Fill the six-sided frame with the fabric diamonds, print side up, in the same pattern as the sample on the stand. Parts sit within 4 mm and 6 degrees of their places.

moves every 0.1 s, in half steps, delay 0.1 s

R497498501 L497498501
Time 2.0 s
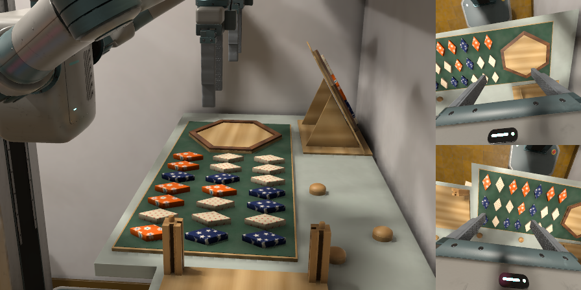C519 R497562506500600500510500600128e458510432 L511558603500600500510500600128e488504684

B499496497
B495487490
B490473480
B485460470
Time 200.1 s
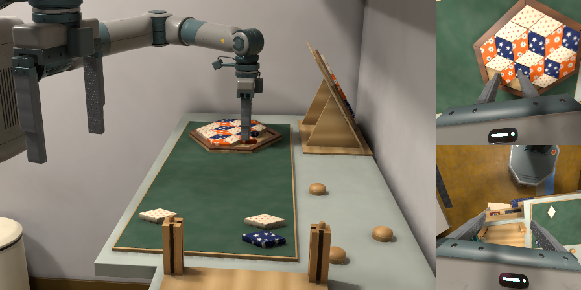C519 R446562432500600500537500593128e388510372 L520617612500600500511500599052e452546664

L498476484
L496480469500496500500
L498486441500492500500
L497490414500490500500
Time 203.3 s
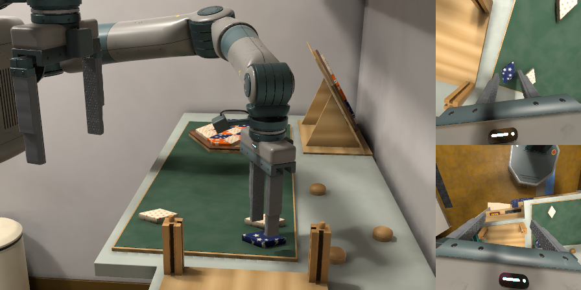C519 R445563432500600501537500593128e387510372 L521615469500600501464499593052e496535550

hold
hold
L499510502
L500520500
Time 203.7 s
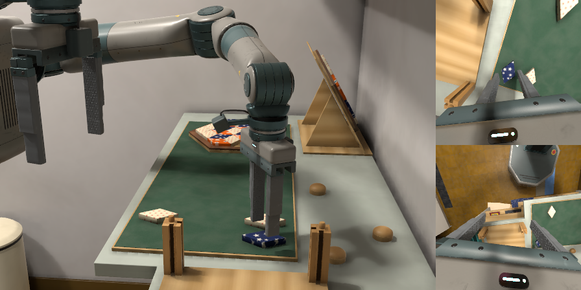C519 R445562432500600501537500593128e387510372 L521615469500600500464500593052e497535550

L500528500
L500524500
L499516502
L499508502
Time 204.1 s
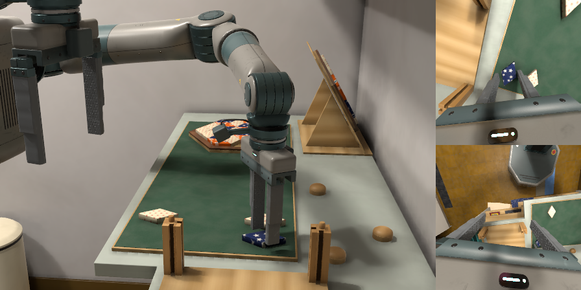C519 R446563432500600501537500593128e387510372 L521619469500600500464500593052e497537550

hold
L499500502
L499500502500500500460
L499498502500500500460
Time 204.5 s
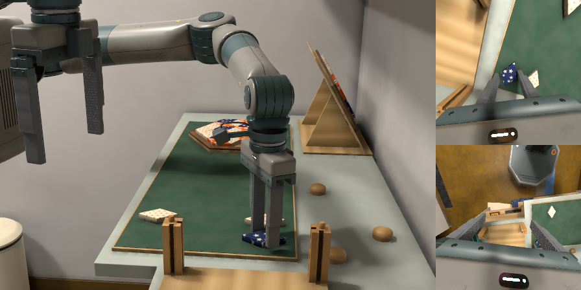C519 R445562432500600501537500593128e387510372 L521620469500600500464500593052e497538550

L499498502500500500460
L498498503500500500490
L498490503500500500490
L498476503500500500490
L499462509500498500500
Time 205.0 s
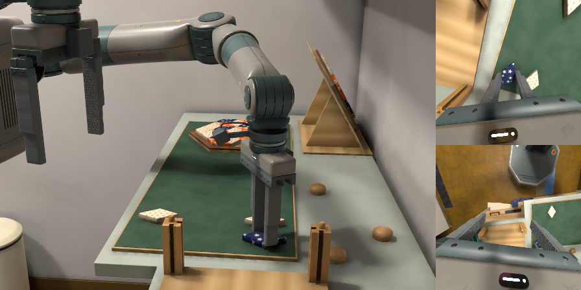C519 R446563432500600501537500593128e387510372 L521620469500600501464500593040e497538549

L499454523500496500500
L500456548500492500500
L498464575500488500500
L498478602499486502500
